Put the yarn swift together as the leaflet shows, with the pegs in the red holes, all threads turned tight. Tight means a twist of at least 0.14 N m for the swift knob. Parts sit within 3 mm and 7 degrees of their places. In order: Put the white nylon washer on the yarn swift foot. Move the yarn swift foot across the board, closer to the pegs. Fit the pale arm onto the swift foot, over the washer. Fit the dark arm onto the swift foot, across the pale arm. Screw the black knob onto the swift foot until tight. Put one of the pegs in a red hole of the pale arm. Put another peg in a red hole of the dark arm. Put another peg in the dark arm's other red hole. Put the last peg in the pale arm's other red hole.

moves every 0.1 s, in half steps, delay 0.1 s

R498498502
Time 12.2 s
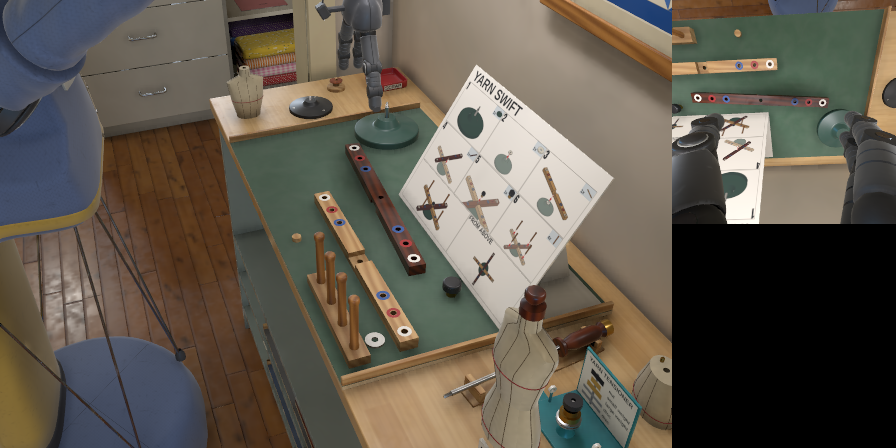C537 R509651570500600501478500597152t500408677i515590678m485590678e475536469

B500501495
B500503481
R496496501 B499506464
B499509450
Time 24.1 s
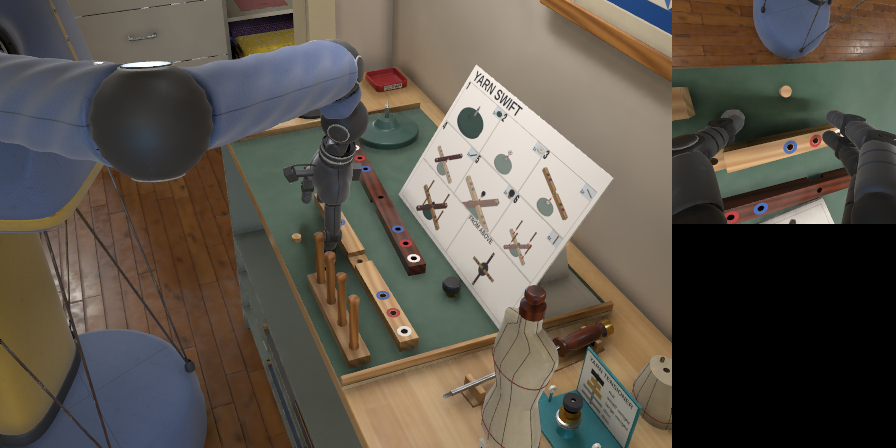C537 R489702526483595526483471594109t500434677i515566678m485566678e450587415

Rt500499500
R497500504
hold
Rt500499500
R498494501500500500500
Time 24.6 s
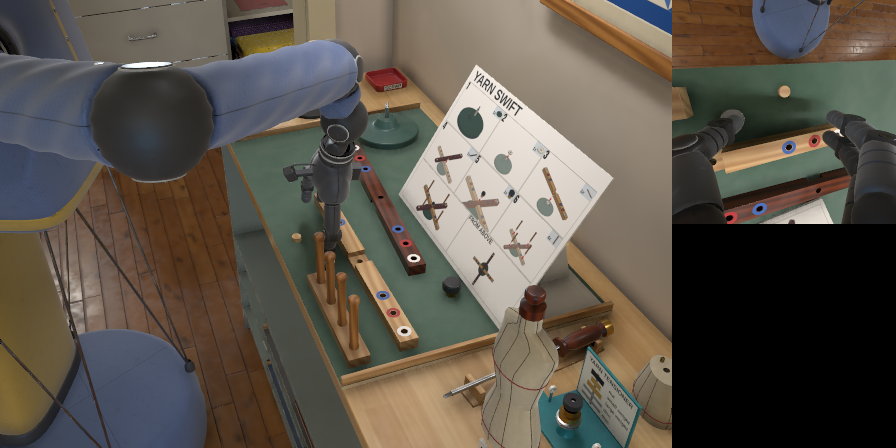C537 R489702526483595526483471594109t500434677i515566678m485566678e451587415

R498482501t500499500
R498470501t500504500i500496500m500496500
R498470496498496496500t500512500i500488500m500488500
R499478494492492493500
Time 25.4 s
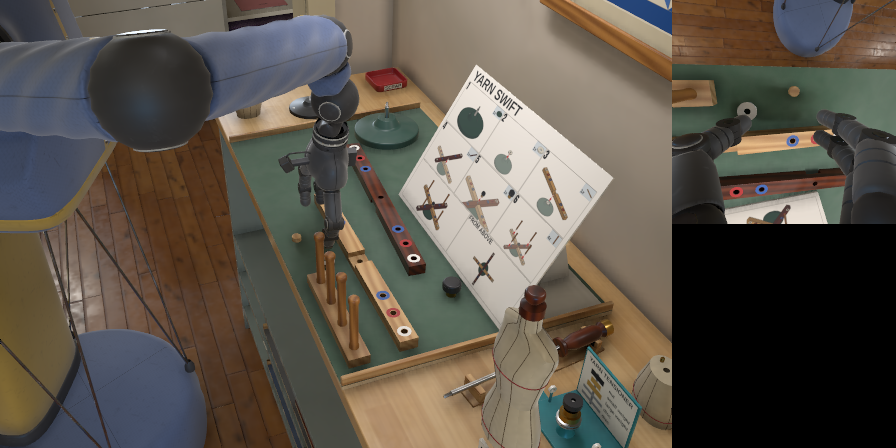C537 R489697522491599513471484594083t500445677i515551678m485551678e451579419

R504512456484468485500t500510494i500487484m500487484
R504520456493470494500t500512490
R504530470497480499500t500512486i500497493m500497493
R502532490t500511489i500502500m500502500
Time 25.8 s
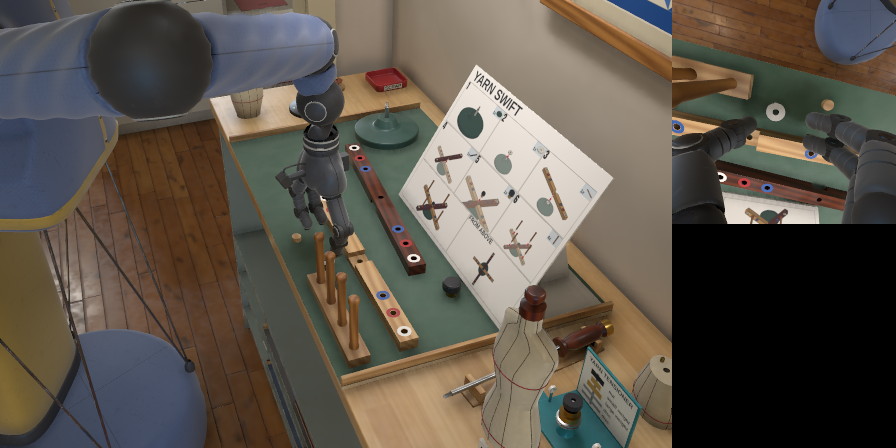C537 R491700512499600501449499586056t500455672i515534662m485534662e451574421

R498522501t500507498i500497498m500497498
Rt500497503i500499500m500499500
Rt500498498
Rt500501496i500499500m500499500
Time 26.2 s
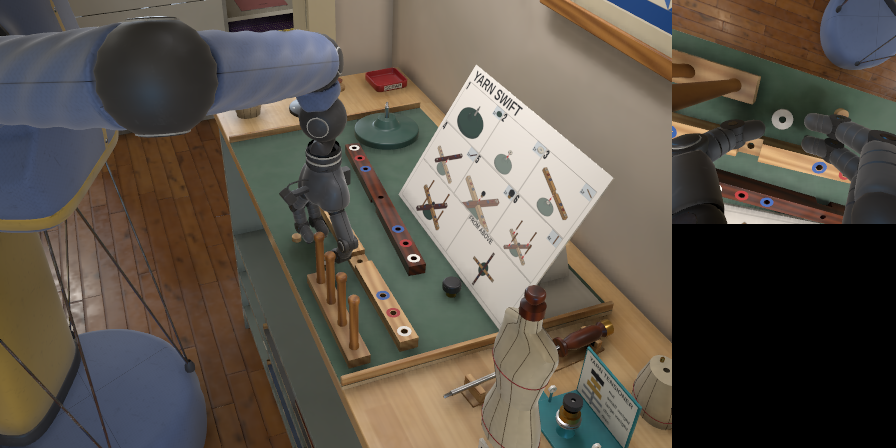C537 R491706511499600500447499585045t500465663i515533660m485533660e452577420

Rt500508494i500494498m500494498
Rt500503497i500500499m500500499
R499498503t500502498i500498500m500498500
R499498503t500498499i500503501m500503501
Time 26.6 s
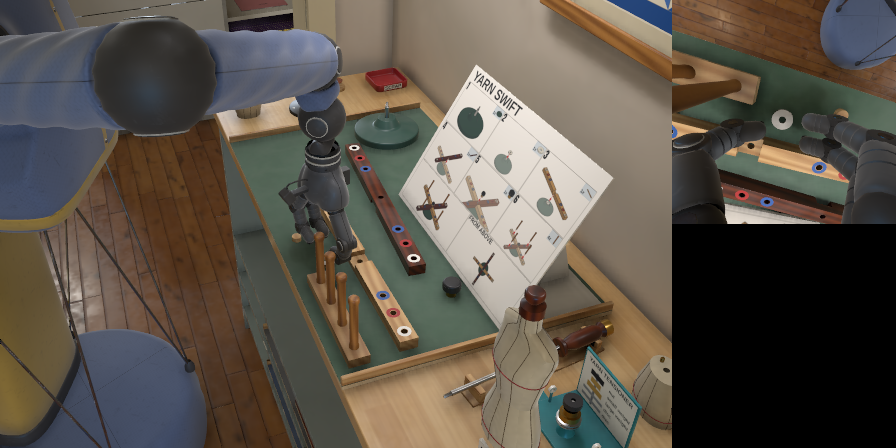C537 R491705511500600500447500585039t500468659i515529659m485529659e452577420

hold
hold
R498500501
R498504501
R498508501
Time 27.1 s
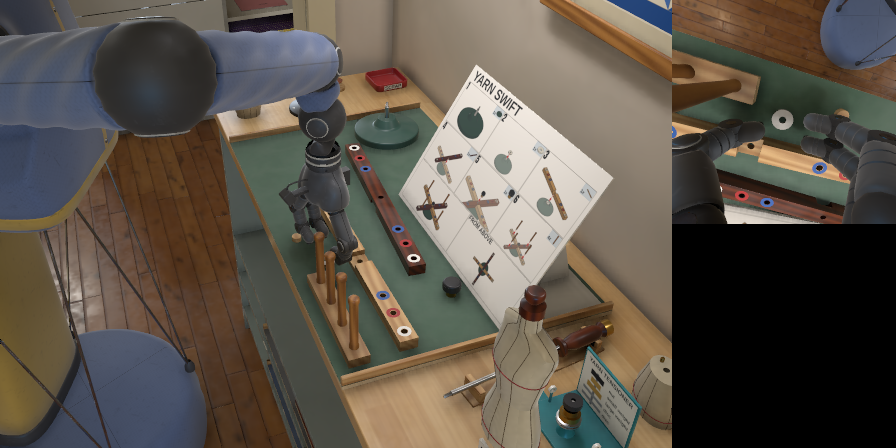C537 R491706511500600500447500585043t500466658i515532660m485532660e452578420

R498508501500498500500
R498508501
R498508501
R498508501
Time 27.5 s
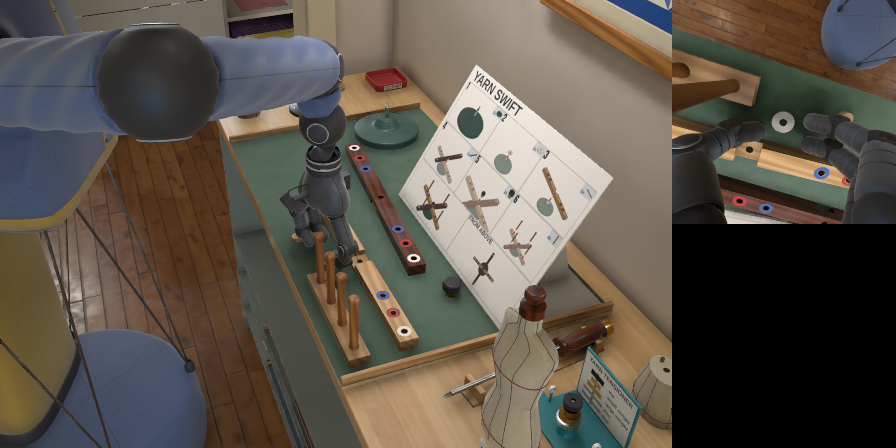C537 R491708511500600500446499584043t500466658i515532660m485532660e452579420

R498508501e500502500
R498508501e501502502
R499506503e502508499
R499506503
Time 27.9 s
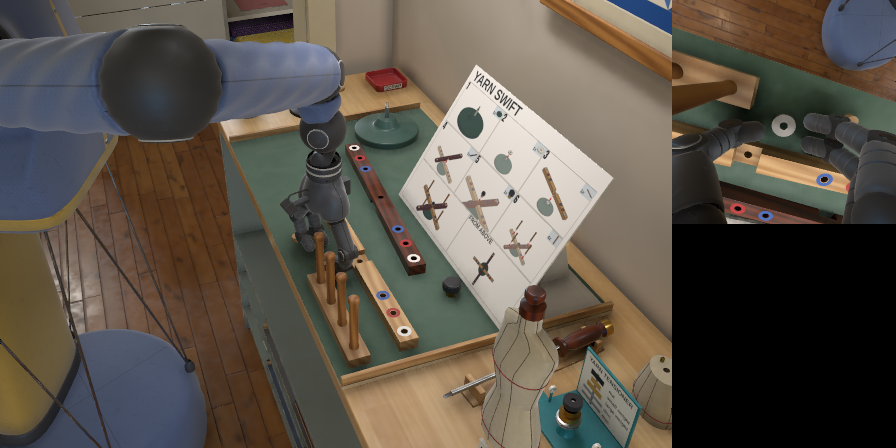C537 R491711510499600500446500584043t500466658i515532660m485532660e453580421

R499506503
R499506503
R499506503
R496506502
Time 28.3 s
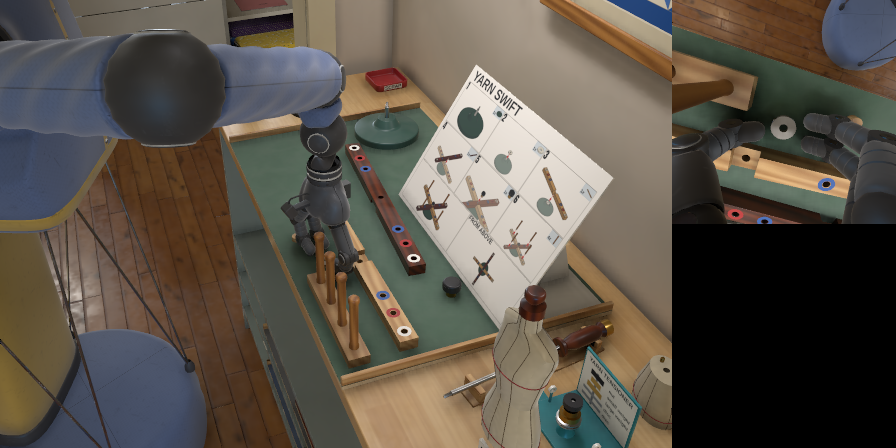C537 R491712511499600500446499584043t500466658i515532660m485532660e454581421

R498496501
R498496501m500501501
hold
hold
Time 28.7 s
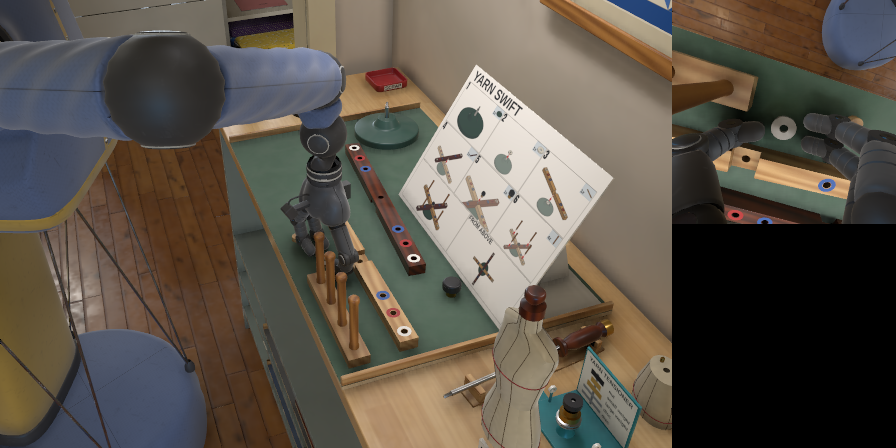C537 R491713510500600500446499584044t500466658i515532660m485532660e453581421

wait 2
Rt500505500i500497500m500497500
Rt500506500i500495500m500495500
Rt500506500
Ri500495500m500495500
Rt500502500i500495500m500495500
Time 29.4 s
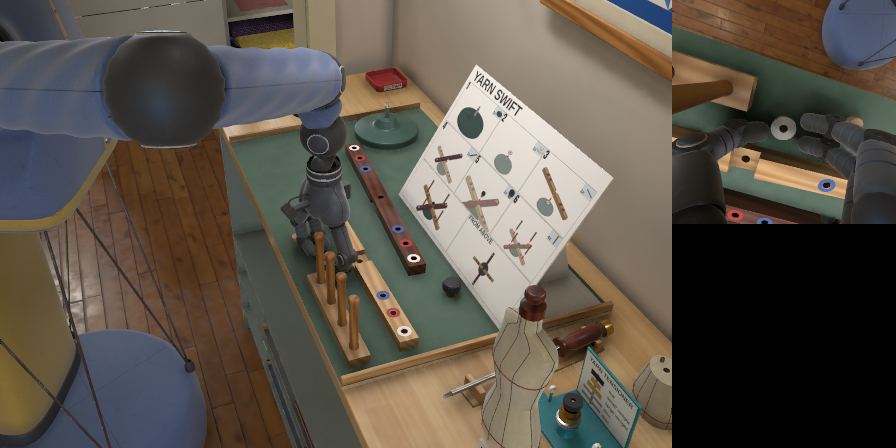C537 R491713510500600500446499584035t500471658i515528660m485529660e454581421

Rt500502500m500495500
Rt500497500i500495500m500495500
Ri500495500m500495500
Rm500495500
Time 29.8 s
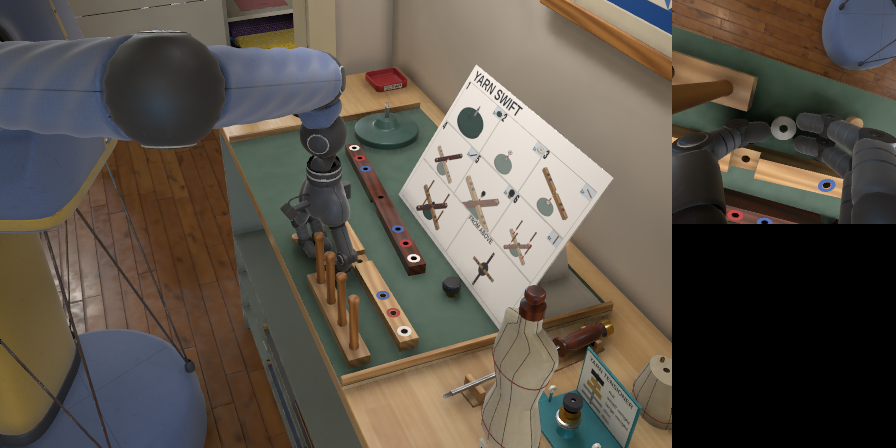C537 R491713510500600500446500584028t500472658i515523660m485522660e454581421

Ri500495500m500495500
Ri500495500m500495500
Rm500495500
Ri500495500m500495500
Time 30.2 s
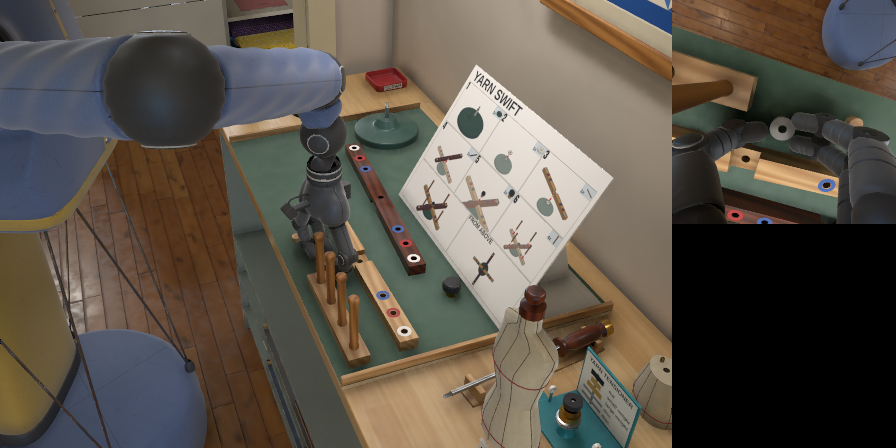C537 R491713510500600500446500584025t500469658i515517660m485517660e454581421

Ri500495500m500495500
Rm500495500
Ri500495500m500495500
Rt500494502i500495500m500500501
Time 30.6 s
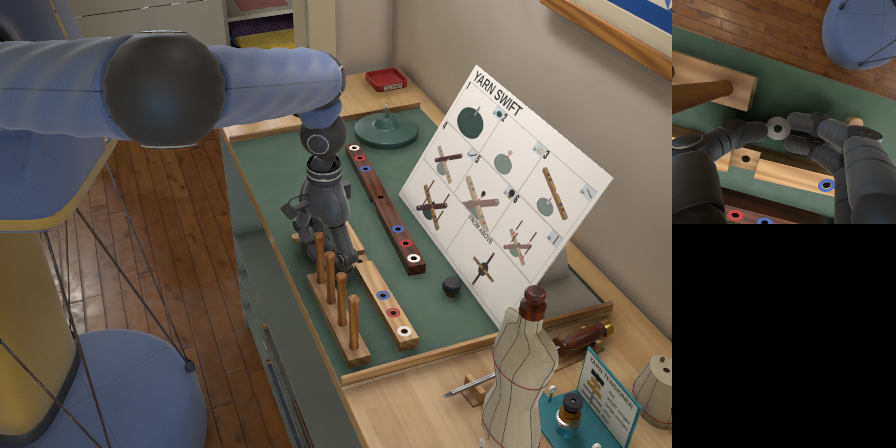C537 R491713510500600500446500584020t500469658i515512660m485512660e454581421

Rt500495502i500500499m500500499
R499500503t500499501i500500499m500499498
Rt500500499i500500499m500497498
R498500501
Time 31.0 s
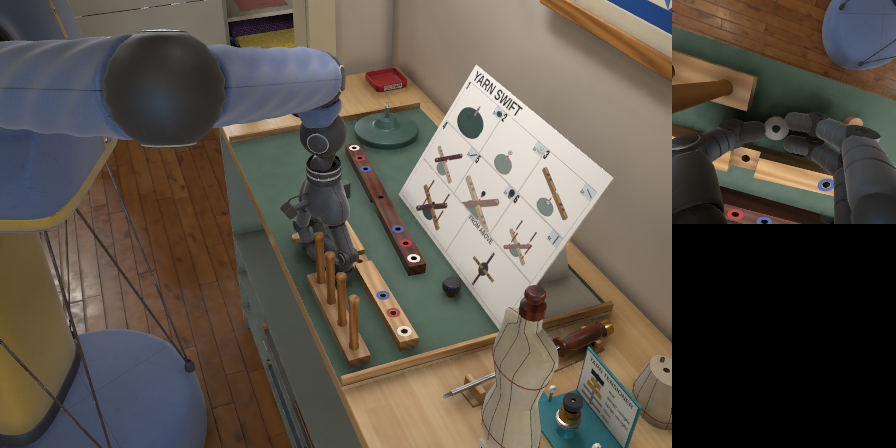C537 R491712511500600500446500584021t500467659i515510659m485510659e454581421

R499498503m500498500
Rm500499500
hold
hold
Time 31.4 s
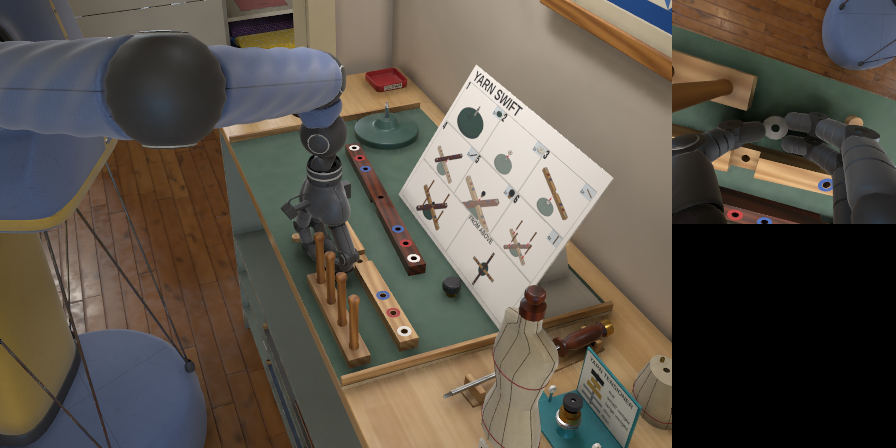C537 R491713511500600500446500584020t500467658i515510659m485508659e454581421

hold
hold
R498498501
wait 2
R499500503
Rt500499500m500501500
Rt500499501
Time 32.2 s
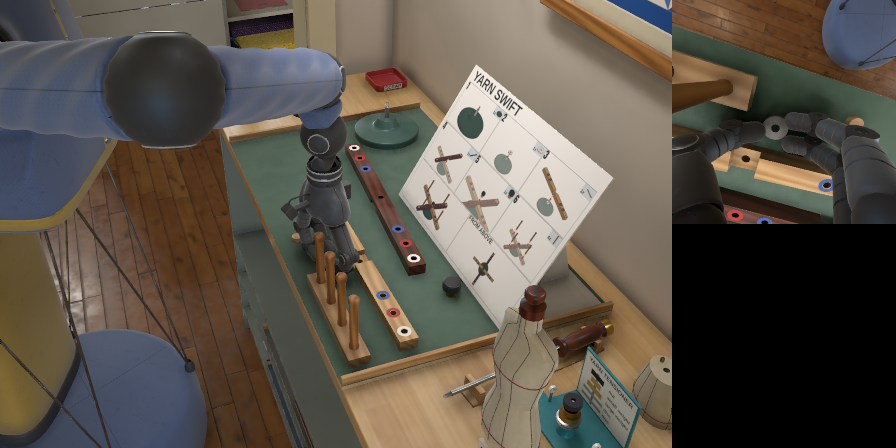C537 R491713511500600500446500584020t500467658i515510659m485508659e454581421

hold
hold
R498496501t500500501m500499500
R498492501
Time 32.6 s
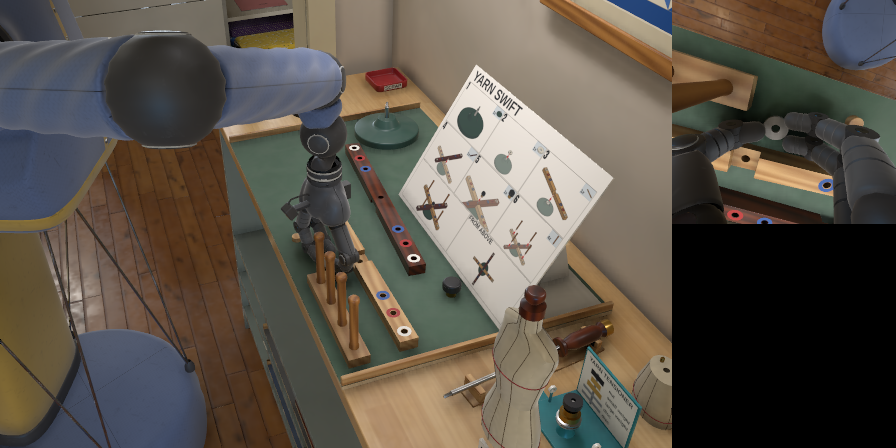C537 R491713511500600500446500584020t500466658i515510659m485509659e454581421

R496488502
R497484504t500501500
R499482503
R499484503i500497501m500498501
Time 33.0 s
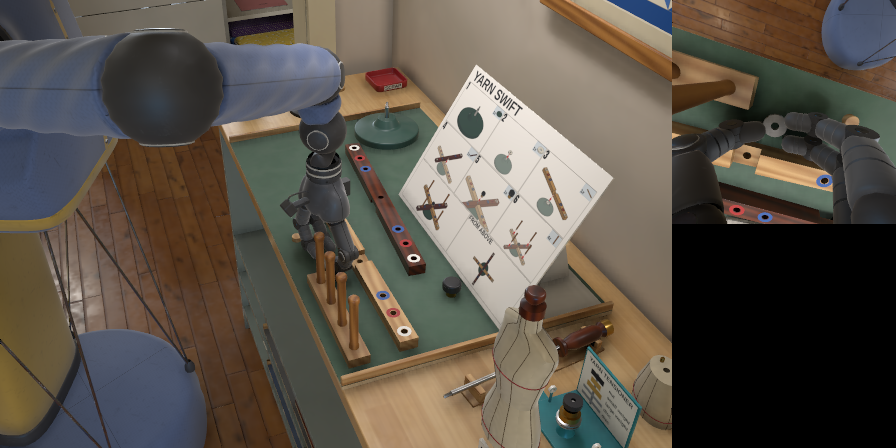C537 R491711511500600500446499584020t500467659i515510659m485508659e453581420

R498490501
hold
hold
hold
Rt500499501
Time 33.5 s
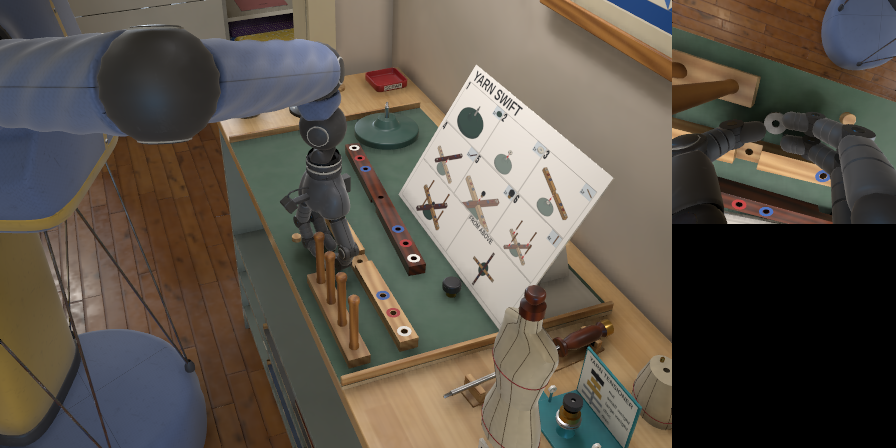C537 R491709510500600500446500584017t500467659i515507660m485506660e453580420

Rt500497502i500499499m500499499
Rt500496501i500499500m500500501
Rt500501499i500500501m500500501
Ri500500501
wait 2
